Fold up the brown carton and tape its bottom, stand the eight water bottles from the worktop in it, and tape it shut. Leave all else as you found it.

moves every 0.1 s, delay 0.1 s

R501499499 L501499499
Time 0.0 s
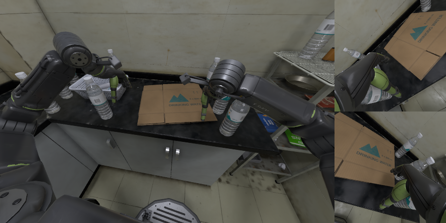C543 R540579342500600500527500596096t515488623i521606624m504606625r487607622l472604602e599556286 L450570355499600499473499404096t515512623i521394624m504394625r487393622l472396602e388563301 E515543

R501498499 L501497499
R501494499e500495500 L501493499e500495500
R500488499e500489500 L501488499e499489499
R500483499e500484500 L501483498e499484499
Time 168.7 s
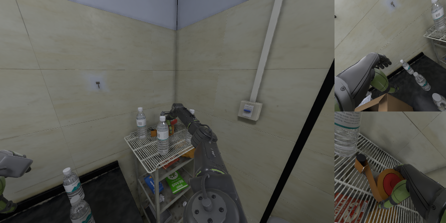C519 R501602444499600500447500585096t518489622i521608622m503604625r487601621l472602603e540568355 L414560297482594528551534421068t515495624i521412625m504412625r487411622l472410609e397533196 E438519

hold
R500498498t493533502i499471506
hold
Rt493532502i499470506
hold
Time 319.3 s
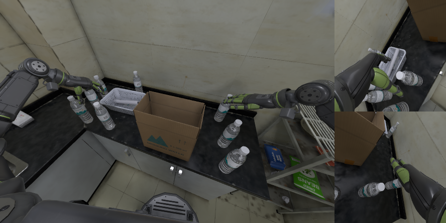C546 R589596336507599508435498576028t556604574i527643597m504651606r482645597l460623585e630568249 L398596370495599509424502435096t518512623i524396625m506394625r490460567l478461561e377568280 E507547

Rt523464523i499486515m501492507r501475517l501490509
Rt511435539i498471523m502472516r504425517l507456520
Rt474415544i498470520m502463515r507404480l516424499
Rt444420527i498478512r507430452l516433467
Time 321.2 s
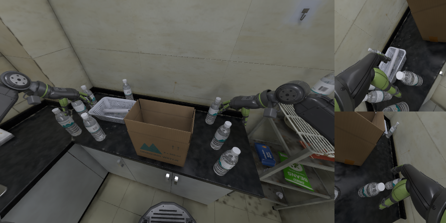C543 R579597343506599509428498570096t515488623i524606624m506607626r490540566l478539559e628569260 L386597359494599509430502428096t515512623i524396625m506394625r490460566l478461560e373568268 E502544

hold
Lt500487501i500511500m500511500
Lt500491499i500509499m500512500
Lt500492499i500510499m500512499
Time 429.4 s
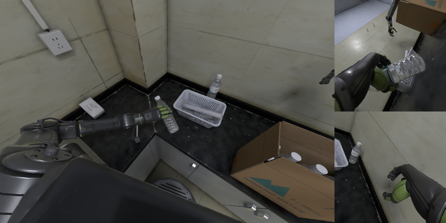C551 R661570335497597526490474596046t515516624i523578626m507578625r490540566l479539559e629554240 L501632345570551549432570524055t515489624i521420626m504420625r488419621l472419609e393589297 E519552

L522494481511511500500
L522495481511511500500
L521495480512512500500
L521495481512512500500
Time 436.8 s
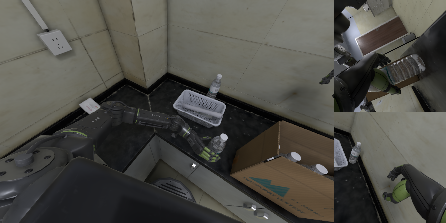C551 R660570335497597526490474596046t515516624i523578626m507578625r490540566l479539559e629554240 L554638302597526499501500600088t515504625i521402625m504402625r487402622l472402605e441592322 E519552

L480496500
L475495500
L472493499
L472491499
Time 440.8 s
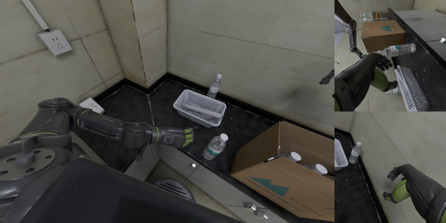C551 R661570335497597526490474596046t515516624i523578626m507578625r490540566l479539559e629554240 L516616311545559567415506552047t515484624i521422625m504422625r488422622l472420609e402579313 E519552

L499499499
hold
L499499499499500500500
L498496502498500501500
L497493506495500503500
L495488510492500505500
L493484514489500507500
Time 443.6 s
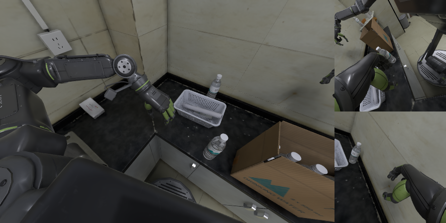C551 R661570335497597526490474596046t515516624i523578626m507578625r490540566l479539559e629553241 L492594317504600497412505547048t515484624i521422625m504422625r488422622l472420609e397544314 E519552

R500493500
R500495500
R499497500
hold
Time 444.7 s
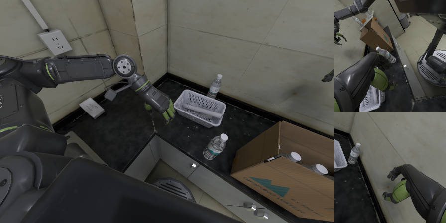C551 R661568336497597526490474596046t515516624i523578626m507578625r490540566l479539559e629552242 L492594317504600497412505547048t515484624i521422625m504422625r488422622l472420609e397544314 E519552

B500500497
B501499488
B502497475
B503496462
B503495451
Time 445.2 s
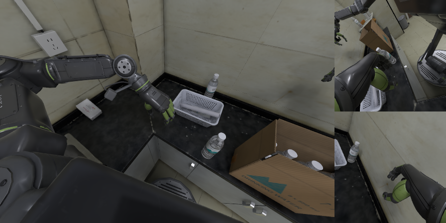C551 R661568336497597525490474596046t515516624i523578626m507578625r490540566l479539559e630552240 L492594317505600497412505547048t515484624i521422625m504422625r488422622l472420609e399544316 E519552

B504494441
L499499499 B505493434
B505492429
B505492425
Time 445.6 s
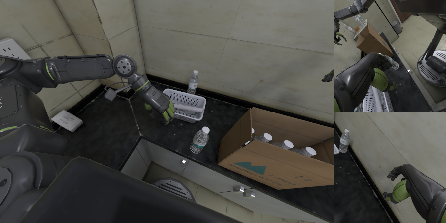C551 R661568335497597526490474596046t515516624i523578626m507578625r490540566l479539559e630552238 L491594317505600497412505547048t515484624i521422625m504422625r488422622l472420609e400544317 E519552

B505492425
B505492426
R498498499 B504492431
B504493437
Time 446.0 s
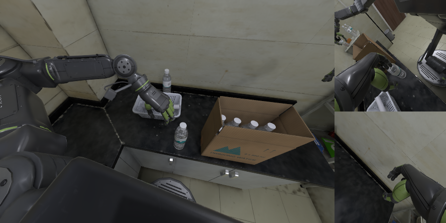C551 R661568335497597526490474596046t515516624i523578626m507578625r490540566l479539559e629552239 L491594317504600497412505547048t515484624i521422625m504422625r488422622l472420609e399544317 E519552

B504494445
B503496455
B502497467
B501498480
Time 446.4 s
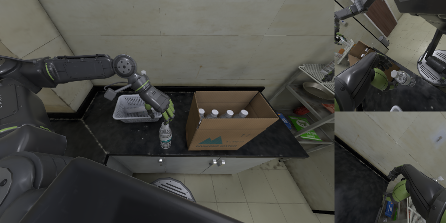C551 R661568335497597526490474596046t515516624i523578626m507578625r490540566l479539559e628552241 L491594317504600497412505547048t515484624i521422625m504422625r488422622l472420609e397544315 E519552

hold
hold
hold
hold
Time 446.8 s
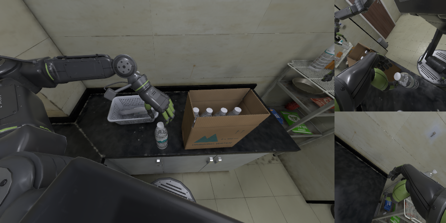C551 R661568336497597526490474596046t515516624i523578626m507578625r490540566l479539559e629552242 L491594317504600497412505547048t515484624i521422625m504422625r488422622l472420609e397544314 E519552

hold
hold
Lt500503501i500495502m500498501r500502499
Lt500512501i501488502m501490501r500517493l502508500
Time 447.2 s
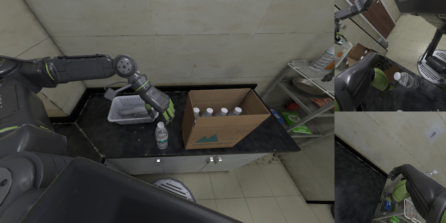C551 R661568336497597526490474596046t515516624i523578626m507578625r490540566l479539559e629552242 L491594317504600497412505547048t515484624i521422625m504422625r488422622l472420609e397544314 E519552

Lt500521500i502480500m502481501r501531477l505527491
Lt500523498i502482498m502477499r503534455l507540470
Li502487498m501482499r503518458l504530456
Li501493498r501505475l502512465
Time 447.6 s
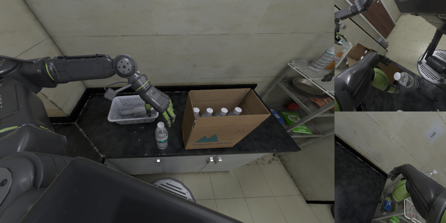C551 R661568336497597526490474596046t515516624i523578626m507578625r490540566l479539559e629552242 L491594317505600497412505547094t515508624i523399625m506400626r490459585l478457588e397544314 E519552

Ll500501485
Lr500500495l501500495
Lr500500498 E497499
Lr500500498 E479493
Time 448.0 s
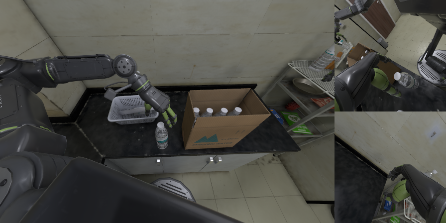C551 R661568336497597526490474596046t515516624i523578626m507578625r490540566l479539559e629552242 L491594317505600497412505547096t515512623i523399626m506394625r490460568l479462562e397544314 E519552

Lr500500498l500499499 E450483
E422473
E409469
Ll500499499 E420473
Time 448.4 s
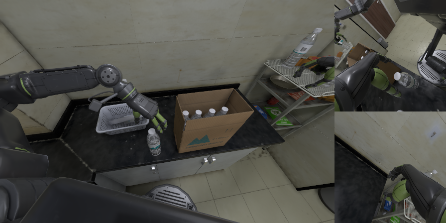C547 R635569367492597524469474592046t515516624i523578626m507578625r490540566l479539559e624554269 L473595312505600498404505527096t515512623i523399626m506394625r490460566l479462560e382546289 E506547

E449482
hold
hold
hold
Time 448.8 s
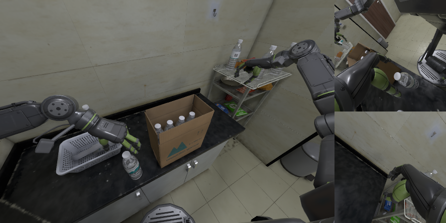C543 R601571393486597522450474583046t515516624i523578626m507578625r490540566l479539559e612555295 L456597303505600500400505505096t515512623i523399626m506394625r490460566l479461559e372547260 E493543

hold
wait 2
Lt500494502i500504500m500507500
Lt500489502i500509500m500512500
Lt500489501m500512500
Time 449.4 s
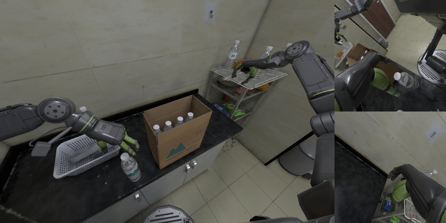C542 R601571393486597522449474582046t515516624i523578626m507578625r490540566l479539559e612555295 L456597303505600500400505504089t515506625i523405627m506401625r490460566l479461559e372547260 E493543

Lt500490500i501504498m501512500
Lt500492499i501506499m501512500
Lt500491500i500510500m500512500
Lt500490500i500511500m500506500
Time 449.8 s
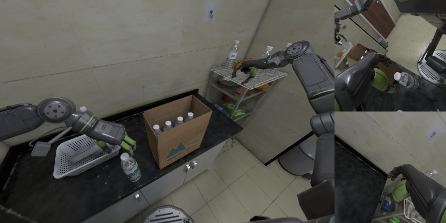C542 R601571393486597522449474582046t515516624i523578626m507578625r490540566l479539559e612555295 L456597303505600500400505504064t515494625i524414626m507416626r490460566l479461559e372547260 E493543

Lt500491500i500504500m500505500
Lt500498500i500504500m500504500
Lt500497500
Lt500496499i500503499m500503499
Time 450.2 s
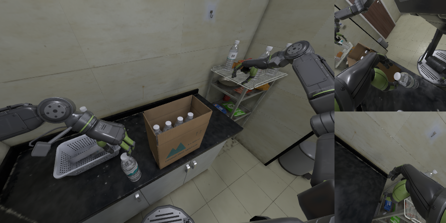C542 R601571393486597522449474582046t515516624i523578626m507578625r490540566l479539559e612555295 L456597303505600500400505504050t515487625i524421626m506422626r490460566l479461559e372547260 E493543

Lt501482497i499509499m500509498r500499498l500500498
Lt501494499i500504499m500503499r500499500l500500499
Lt500504501i500498501m500497501r500500501l500500501
hold
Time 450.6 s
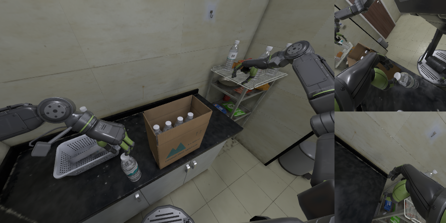C542 R601571393486597522449474582046t515516624i523578626m507578625r490540566l479539559e612555295 L456597303505600500400505504038t515478624i523426625m506426625r490459565l479461559e372547260 E493543

hold
Li500499500
L499500499t500504500i500497500m500497500
L500503499
L500507498
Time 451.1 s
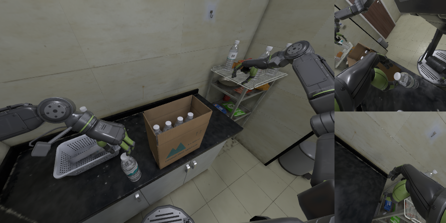C542 R601571393486597522449474582046t515516624i523578626m507578625r490540566l479539559e612555295 L456597303505600500400505504049t515485625i524421626m506421625r490460566l479461560e372547260 E493543

L501513498
L502518499
L502520499
L501519499
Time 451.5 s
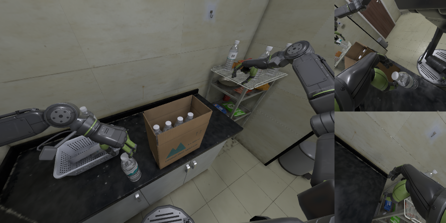C542 R601571394486597522449474582046t515516624i523578626m507578625r490540566l479539559e612555295 L457604303505600500400505504052t515487625i524420626m507420625r490460566l478461560e372550261 E493543

L500517499
L499515499
L499511498
L499506499
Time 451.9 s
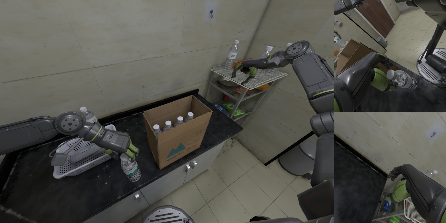C542 R601571393486597522449474582046t515516624i523578626m507578625r490540566l479539559e612555295 L457611303505600499400505504052t515487625i524420626m507420625r490460566l479461560e372553262 E493543

L499502499
hold
hold
Lt500498500i500502500m500502500
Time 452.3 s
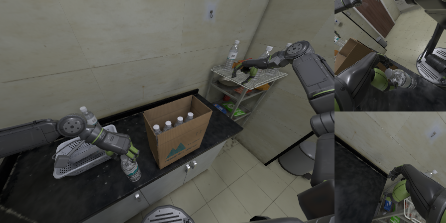C542 R601571393486597522449474582046t515516624i523578626m507578625r490540566l479539559e612555295 L457612303505600500400505504052t515487625i524420626m507420625r490460566l479461560e372553262 E493543

Lt500487500i500513500m500512500
Lm500512500
Lt500488500i500513500m500513500
Lt500496500m500506500
Lt500500499i500502499m500501499
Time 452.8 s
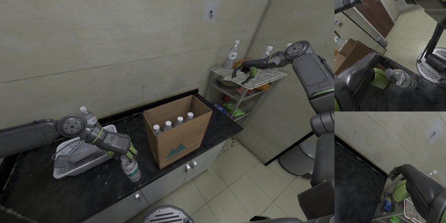C542 R601571393486597522449474582046t515516624i523578626m507578625r490540566l479539559e612555295 L457612303505600500400505504025t515474625i524435626m507434626r490460566l479461560e372553262 E493543

Lt501493498i500503498m500502498r500500499l500500499
Lt501490498i500505499m500504499r500500498l500500498
Lm500505499
Lt500491498i499505499m499506499r500500498l501500498
Lt500489497i499505498m499506498r500499498
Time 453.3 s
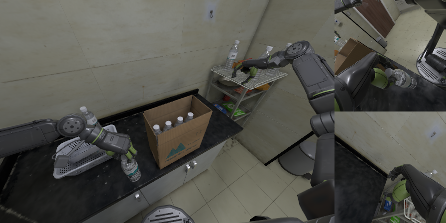C542 R601571393486597522449474582046t515516624i523578626m507578625r490540566l479539559e612555295 L457612303505600500400505504022t515473624i524438625m506435625r490460564l479461558e372553262 E493543

Lt501487497i499506498m500506498r500499498l500499498
Lt501486497m500507498r500499498
Lt501485496m500507497r500499498l500499498
Lt501484496i499506498m500508497r500499497l500500498
L500499499500499500500t501483496i498507498
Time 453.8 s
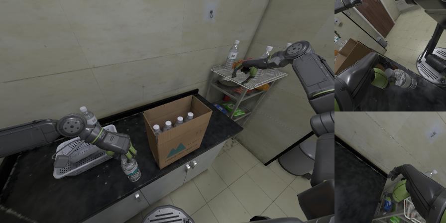C542 R601571394486597522449474582046t515516624i523578626m507578625r490540566l479539559e612555295 L457612303505600500400505504021t515473624i524439625m506435625r490458560l478459555e372553262 E493543

L500497499t502482495m499509496r499500498l500500498
L500494499i498508498m499510496r499499498
L500486499r500499498l500499498
L501477499t501483495r500499498e499490499
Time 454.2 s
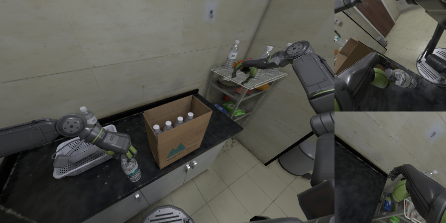C543 R601571393486597522449474582046t515516624i523578626m507578625r490540566l479539559e612555295 L457610303505600499400505503020t515472624i523439625m506436625r490457558l478459553e372552261 E493543

L502468499501499499500e501485499
L503459499501498500500t501484495i499507497m500508496r500500499l500499499
L504452499500497500500t500486496i499506498m500507497
L507444501500496500500t500487496i499505498
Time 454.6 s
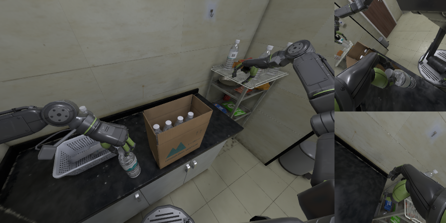C542 R601570393486597522449474582046t515516624i523578626m507578625r490540566l479539559e612555295 L458593303505600500400505500020t515472624i523439625m506435625r490457556l478458551e372545260 E493543

L508442502500495500500i499506498
L509441503500495500500t500486496m500509496e508474508
L510441503500495500500t501484496i499507498e510472509
L510440504500495500500t501482495i499508498m500510496e512472510
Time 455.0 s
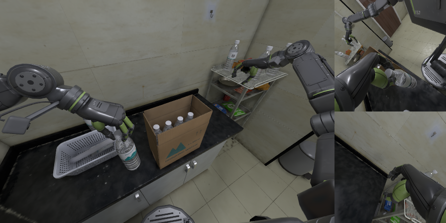C542 R601571393486597522449474582046t515516624i523578626m507578625r490540566l479539559e612555295 L463569305505600501400505493020t515472624i523439625m506435625r490457556l478458551e375536263 E493543

L510441504500495500500e514473510
L510439504500495500500e516471509
L510441505500495500500t501485495i499507497m500509496e518471509
L511443506500495500500t500487497i499506498m500508497e520471510
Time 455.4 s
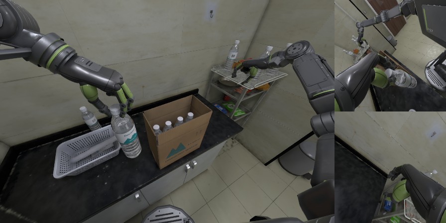C542 R601571393486597522449474582046t515516624i523578626m507578625r490540566l479539559e612555295 L467544307505600501401505486019t515472624i524440625m506435626r490457556l478458551e382523267 E493543

L515449510500494500500t500488497i499505498m500507497e523472511
L520456515500493500500m500508497e527473513
L527468522501491500500e531476516
L533480529501490500500i499504499e534479519
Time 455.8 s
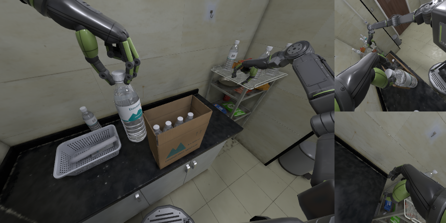C542 R601571393486597522449474582046t515516624i523578626m507578625r490540566l479539559e612555295 L476526314505600501403505475020t515472624i524440625m507435626r490457556l478458551e394511273 E493543

L538490534500490500500e538483521
L541495536501489499500e541486521
L542498536501489499500e543489520
L540498533501491500500t501489497e544491519
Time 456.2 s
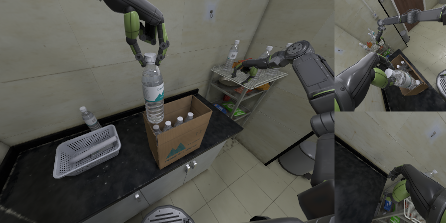C543 R600571393486597522449474582046t515516624i523578626m507578625r490540566l479539559e612555295 L494524330505600501408505460020t515472624i524439625m507435626r490457556l478458551e411504281 E493543

L532498526501493500500m499507497e538494515
L523498517501495499500t501490498e528497510
L511498509501497499500m499508497
Lt501489497
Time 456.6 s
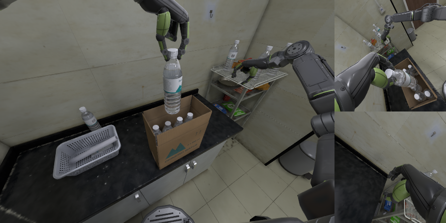C543 R600571393486597522449474582046t515516624i523578626m507578625r490540566l479539559e611555294 L505525339505600502412505453020t515473625i524439625m506435626r490457556l478458551e423503285 E493543

L498497499
hold
hold
hold
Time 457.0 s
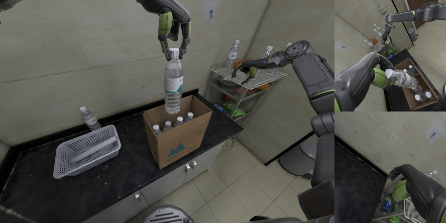C543 R600571393486597522449474582046t515516624i523578626m507578625r490540566l479539559e612555295 L505524339505600502412505453020t515472624i524439625m506436626r490457556l478458551e424503286 E493543

Lt500488497m500508496
L499497497
L498497497
hold
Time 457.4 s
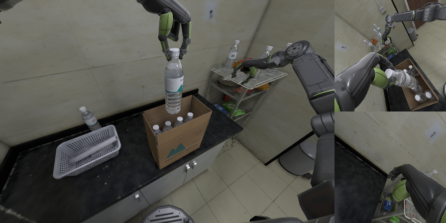C543 R600571393486597522449474582046t515516624i523578626m507578625r490540566l479539559e612555294 L505525339505600502412505453020t515472624i524439625m506436625r490457556l478458551e423503286 E493543

Lt500487496i499505498
Lt500486496m500509496
L499499498
L499506497t500484496i499507498m500510496
